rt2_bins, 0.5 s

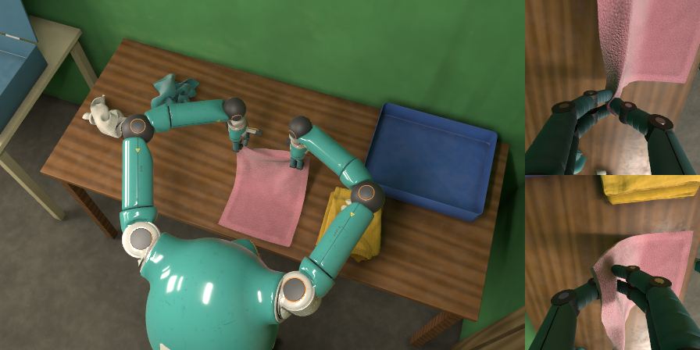R 535 -86 213, 6 0 -100, -100 0 -6, 0, tips 0 -6 143, 12 6 145, -12 7 145. L 534 128 211, 5 0 -100, -100 0 -5, 0, tips 0 5 143, 12 -8 145, -12 -9 146. Base. Camera -292 -304 1775, 42 18 -89, 34 -94 -3

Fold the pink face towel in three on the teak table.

0 170 129 85 129 116 127 255 128 128 128 128 128 128 128 128 128 169 128 84 128 117 128 255 128 128 128 128 128 128 128 128 128 128 128 128
